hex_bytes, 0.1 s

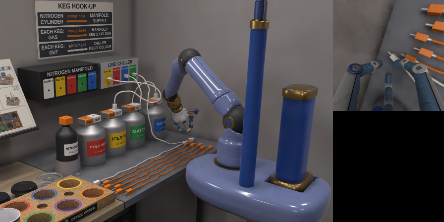R 128 634 2014, 40 83 40, -61 56 -56, 30, tips 0 -23 146, 20 11 147, -20 12 146. Base. Camera 702, 1 26 97, 100 -2 0

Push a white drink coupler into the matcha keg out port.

80980482B85679C76AC6F800800800800800800800800800800800800
